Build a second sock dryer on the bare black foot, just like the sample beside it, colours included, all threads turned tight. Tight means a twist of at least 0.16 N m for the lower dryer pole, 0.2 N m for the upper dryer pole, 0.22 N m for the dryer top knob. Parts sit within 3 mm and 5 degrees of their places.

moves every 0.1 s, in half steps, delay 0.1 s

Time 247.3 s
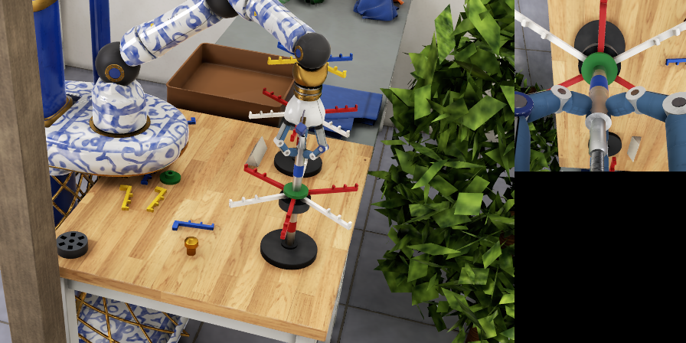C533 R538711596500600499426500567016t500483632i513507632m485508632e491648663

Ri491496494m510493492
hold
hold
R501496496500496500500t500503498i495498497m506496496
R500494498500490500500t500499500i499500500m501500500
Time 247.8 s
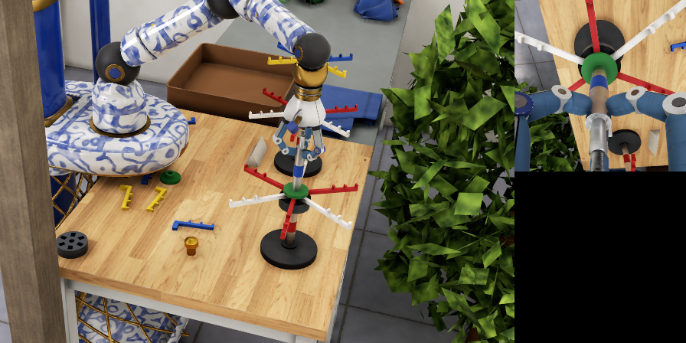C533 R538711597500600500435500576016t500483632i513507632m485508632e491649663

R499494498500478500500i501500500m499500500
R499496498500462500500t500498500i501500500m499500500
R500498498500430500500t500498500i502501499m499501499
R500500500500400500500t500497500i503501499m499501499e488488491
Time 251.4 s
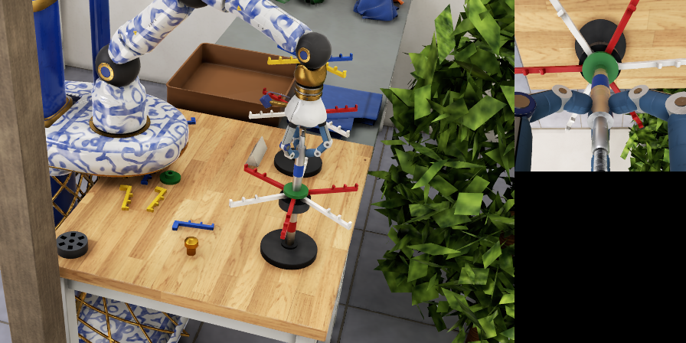C533 R538710596500600500572500570018t500483633i515509634m485509633e474636645

R500504500500518500500t500511491i483491486m516490487
R500504498500526500500t500516488i478488481m521488482
R500502498500538500500t500512493i483491487m516491488
R500502500500564500500i484491488m515491489
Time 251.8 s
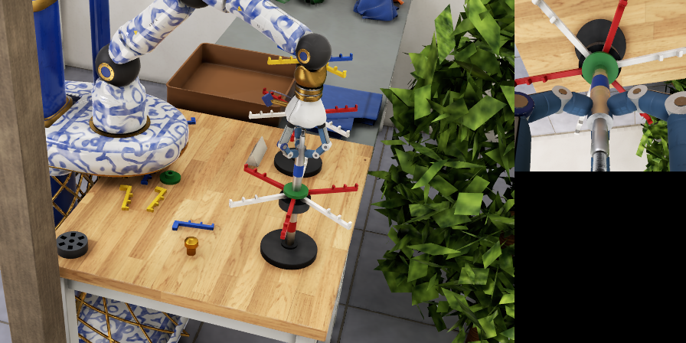C533 R539711596500600500582500557016t500484631i514508632m486508631e474636645

R500502500500588500500t500513492i482490486m516490487
R499502498500600500500t500514491i480489484m518489485e514504520
R500502498500604500500t500515490i479489483m519488484
R500502500500604500500
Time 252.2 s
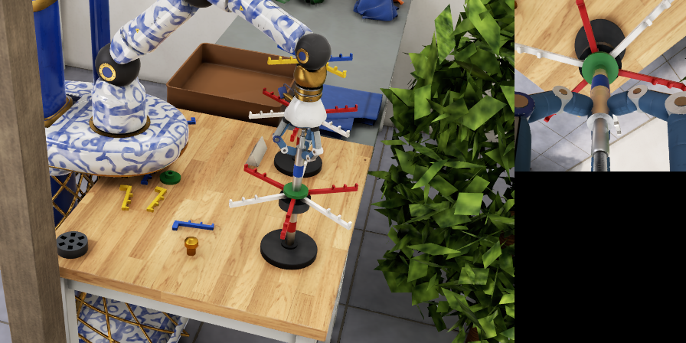C533 R539711596500600500600500495016t500484631i514508632m486509631e476637648

R498502500500600500500
R500502498500586500500
R500502498500570500500
R499502498500542500500
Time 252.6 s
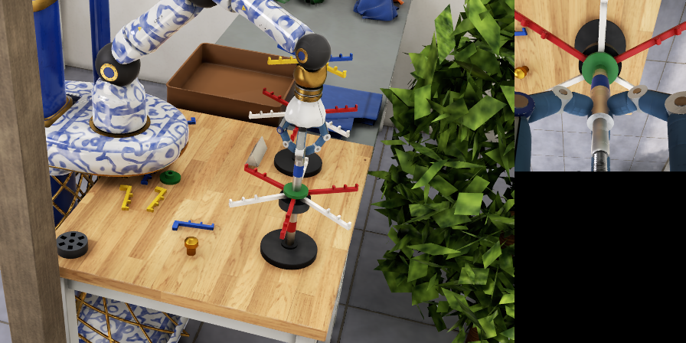C533 R539711596500600500574500432016t500484631i514508632m486509631e479638651

hold
hold
R500502498498530500500
R500504498498562501500
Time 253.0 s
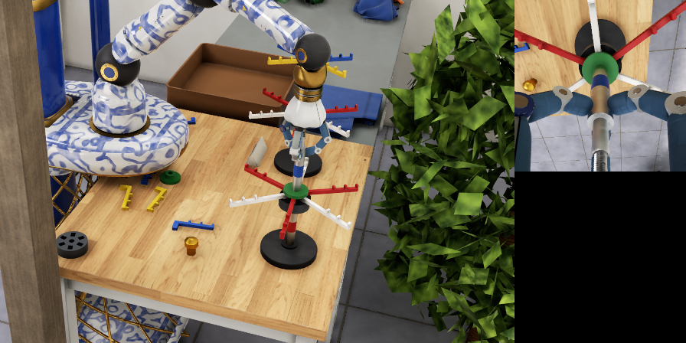C533 R539711596501600500563500422016t500484631i515508632m486509631e479638651

R500504498500572502500
R500504498500572500500
R499504498500564500500
R500504498500550500500
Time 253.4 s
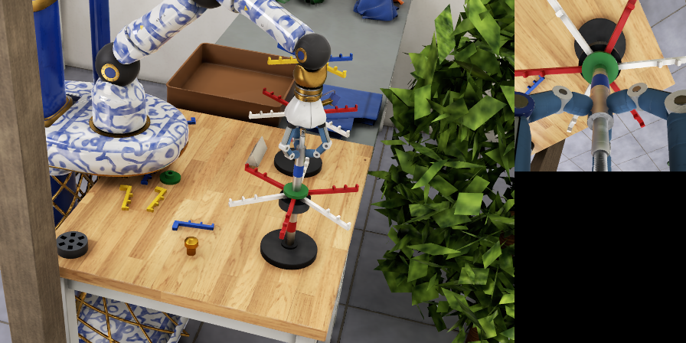C533 R538711596500600500516500401016t500484631i516506632m488510631e481639653

R500504498500530500500t500515490i476492482m516485484
hold
hold
R500504498500528500500
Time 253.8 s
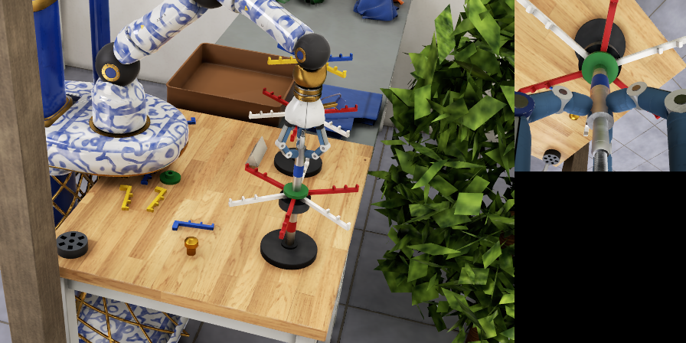C533 R538711596501600500498500400017t500484632i516505632m488510631e482640654

R500504498500556500500
R500504498500558500500e514512511
R500504498500546502500i475495482m515483484
R500502498500528502500
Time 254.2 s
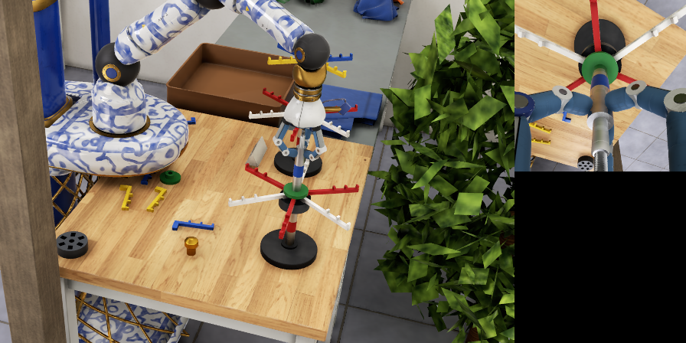C533 R538711596501600500465500406017t500484632i517504632m489512631e483641656

Ri474497482m514481483
hold
Ri474498482m513479483
R499502498500506500500
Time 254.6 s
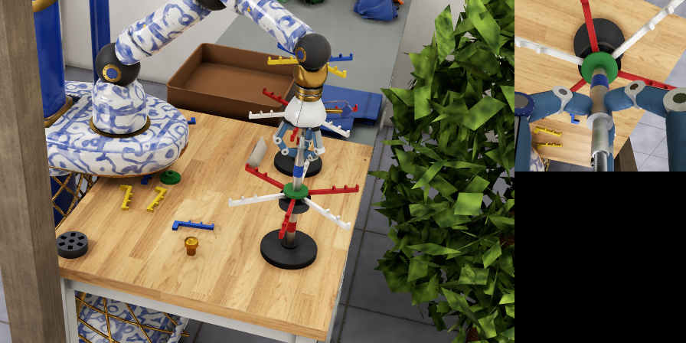C533 R539711596500600499458499409017t500484632i517503631m489512631e484641657

R499502498500526500500i473499482
R500502498500544500500
R500502498500534500500i473500482m513478483
hold
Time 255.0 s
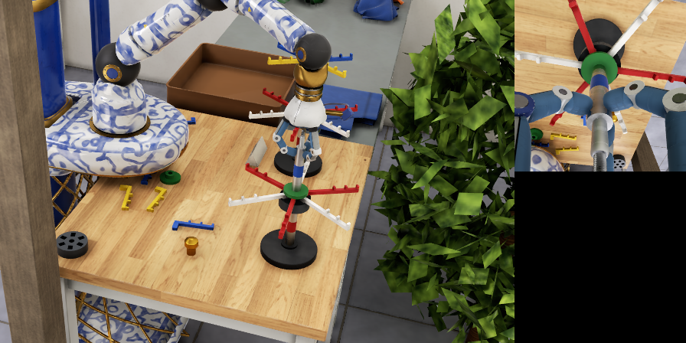C533 R539711596500600499441499419017t500483632i516502632m488512631e484642657

Ri473501482m513476482
hold
Rt500512492i478499486m512481486
Rt500504498i493499497m505494497
Rt500499500i501500500m500500501
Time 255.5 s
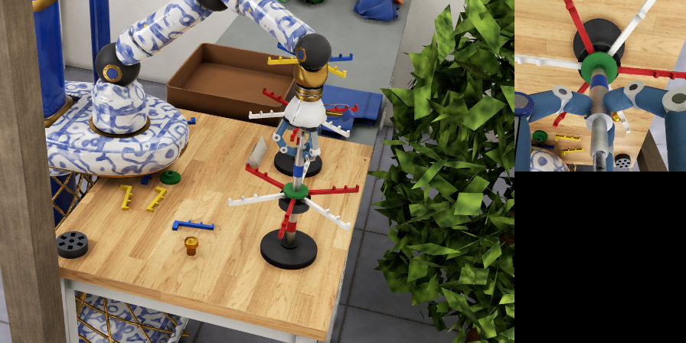C533 R539711596500600499440499420017t500483632i516502632m488512631e485642657

Rt500499500i501501500m499501500
Rt500498500i502502500m498501500
Rt500498500i502502500m497501500
Rt500494500i505504500m494502500
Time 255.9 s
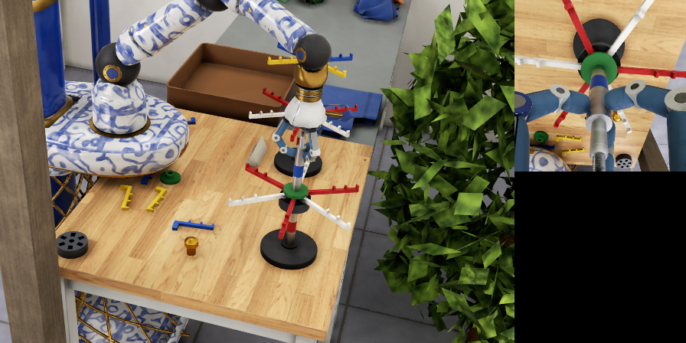C533 R539711596500600499439499421021t500481632i518503632m488513631e485642657

R498500500t500491501i505507501m492501501
Rt500494500i504507501m492500501
Rt500498500i502506501
Rm497499500
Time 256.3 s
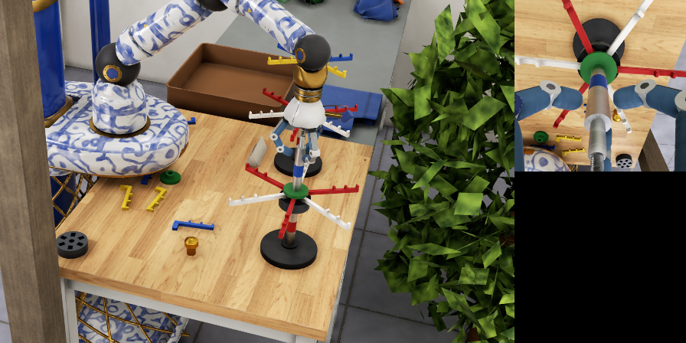C533 R538712596500600499439499421034t500473633i522510633m480514632e485642657

Ri500502500
hold
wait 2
R500472500t500495500i505503500m495502500
R500440500t500491504i509506506m490505506
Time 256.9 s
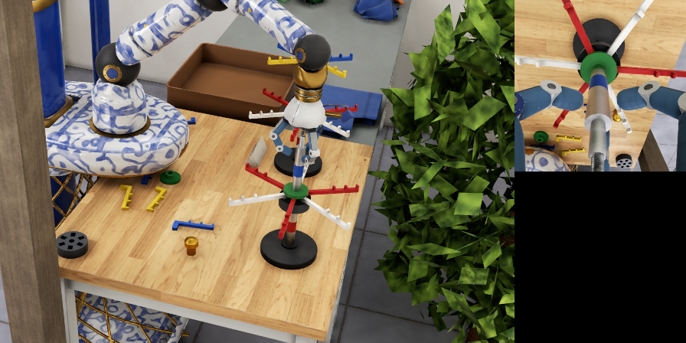C533 R538711596500600499439499421036t500474633i523512633m478513632e485642657

R500418500t500487510i514508512m489506511
R497410497502500499500t500484513i512507511m487507512
R475422484505500497500t500483509i516509508m484510509
R448444469507502497500t500486505i512507504m486508505
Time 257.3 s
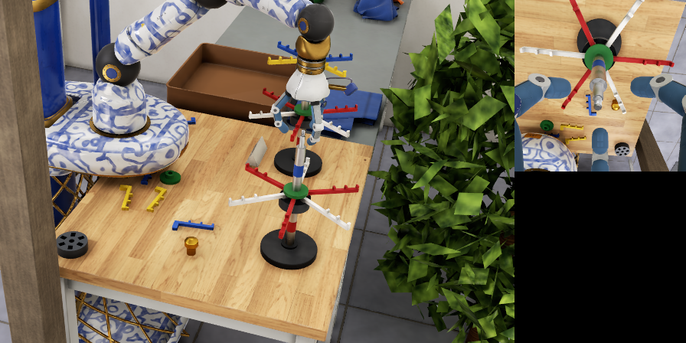C533 R538693596501600500439501421068t500458644i537521644m464521644e482640655

R420476457509502496500t500491501
R401504450510502494500
R394520453508504492500t500497500
R393530457506506493500t500498500
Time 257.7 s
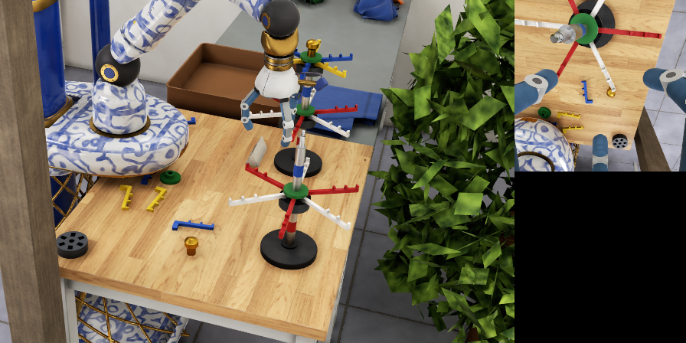C533 R519690586505600506438508422092t500446646i547527647m453527647e473634651

R394538463503506495500t500499500e462474497
R394542469501508494500e465478500
R393546475499510496500
R393550481499510498500
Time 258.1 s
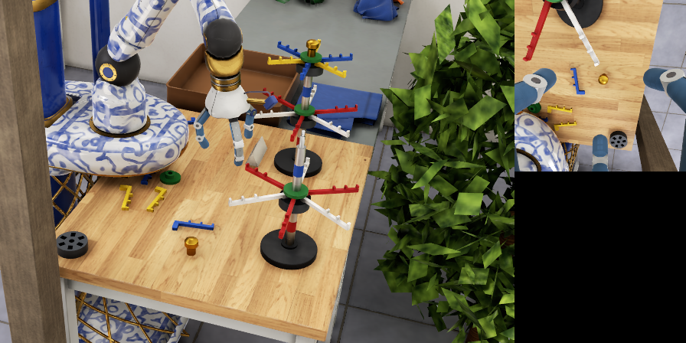C533 R496698578511599508434514426093t500445647i547527647m452527647e464628650

R394552488497510497500
R395554492496510499500
R398558499496510501500
R399560503495510503500
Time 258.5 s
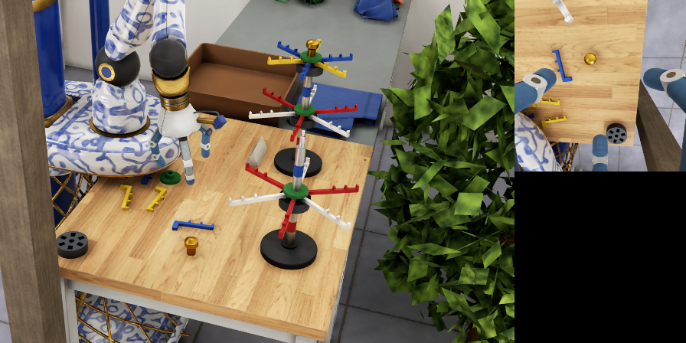C533 R473710575514599505429514431093t500445647i547527647m452527647e456624649

R400560508497510503500
R401560512497510503500
R403562512497512505500
R402564516496512507500
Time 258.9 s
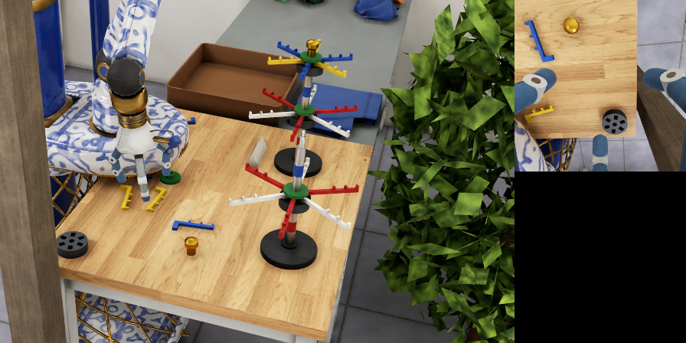C533 R451724577513599502424511436093t500445647i547527647m452527647e450622647

R404566517498510510500
R407568520498510510500
R411570520498510510500e505520452
R411574520500510510500e503528441
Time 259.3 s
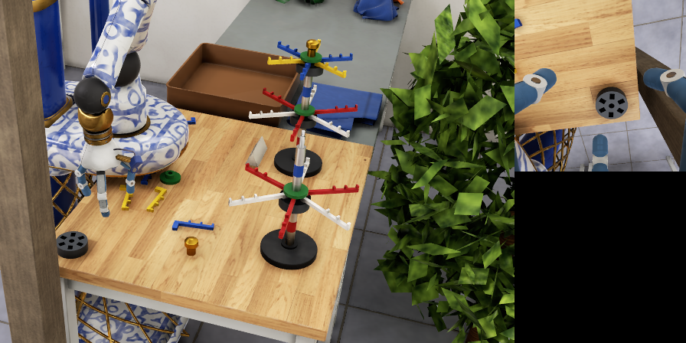C533 R430739581508600499418506443093t500445647i547527647m452527647e449624641

R415578519502510509500
R424580519502508509500
R445570514500506508500
R467558509
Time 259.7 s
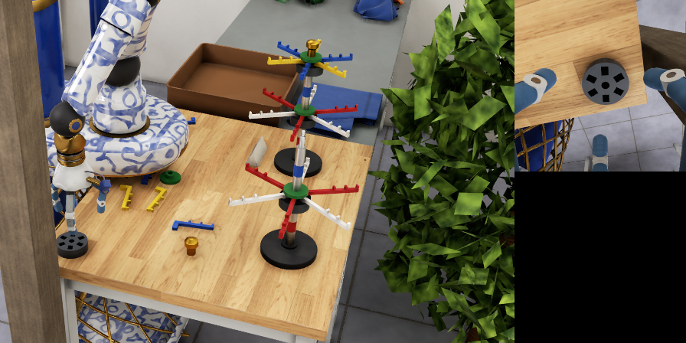C533 R412757584502600500414502448093t500445647i547527647m452527647e447631626

R485532505
R496508501
hold
hold
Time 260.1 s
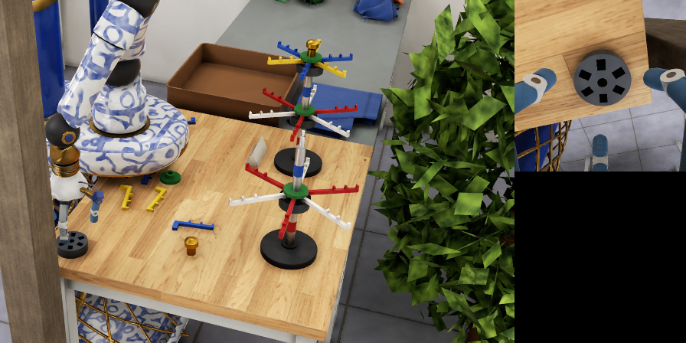C533 R409763585501600500414500449093t500445647i547527647m452527647e445635619

R500500498
hold
R500514498
R499540496501500502500
R497554495
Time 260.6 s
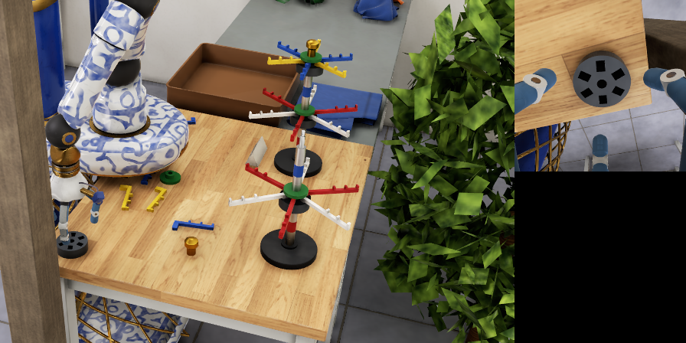C533 R409764585501600499414500449093t500445647i547527647m452527647e444636619

R499550498
R498538501
R500526502
R500516500
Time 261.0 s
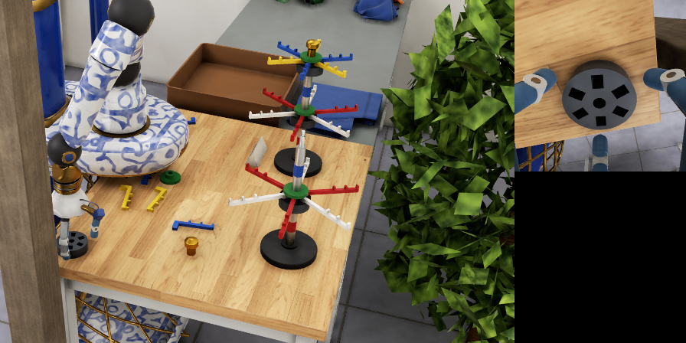C533 R409775584500600500414500449093t500445647i547527647m452527647e442642611

hold
R500500500
hold
hold
Rt500514500i490495500m510494500
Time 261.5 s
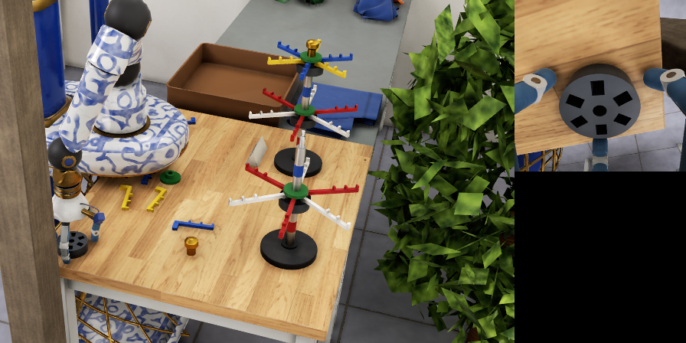C533 R409777584500600500414500449093t500445647i547527647m452527647e441644609

hold
Ri490495500m510494500
Ri492495500m509495500
Rt500502500i492495500m508495500
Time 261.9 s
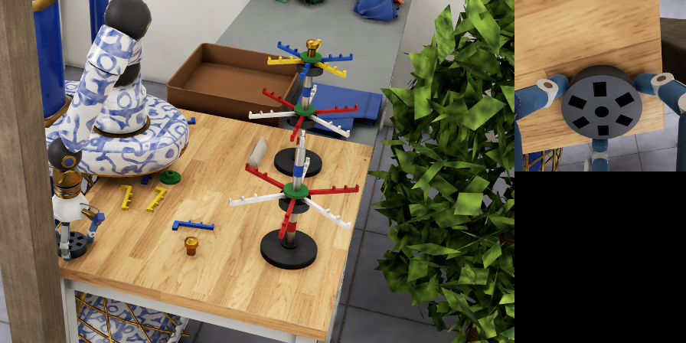C533 R409777584500600500414500449071t500458647i538523647m461522647e441644609

Rt500503500i492495499m509495499
Rt500505500
Rt500507499i492496499
hold
Rt500508498
Rt500509498
hold
R500498500
R500490500
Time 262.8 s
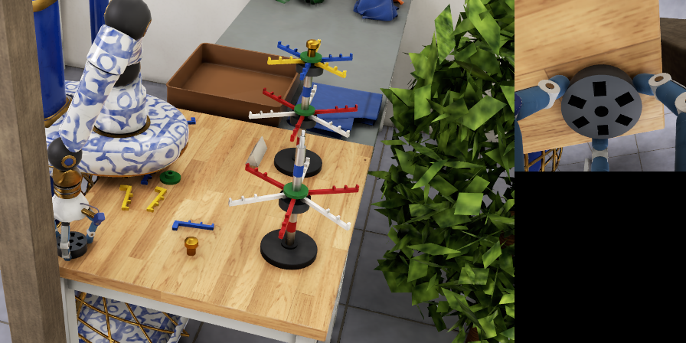C533 R409777584500600500414500449069t500459647i538522648m463521648e441643609

R500480500
R500462500
R504446499500498498500
R527434500499490494500
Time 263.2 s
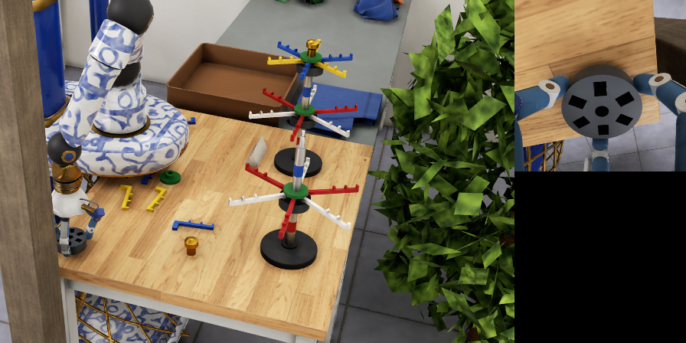C533 R409772584500600500414500449069t500459647i538522648m463521648e443641613

R551428502498480491500
R571426502498470489500
R584424499499462487500
R590426500501460486500
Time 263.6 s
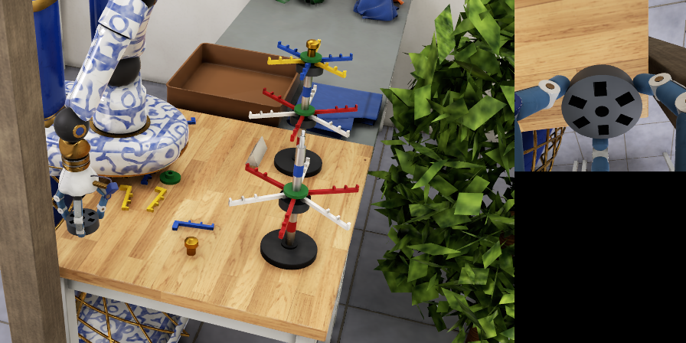C533 R419756585506600499422504437069t500459647i538522648m463521648e445630627

R595428499501460488500
R597428500500458490500
R598430500502458490500
R599432498502460492500
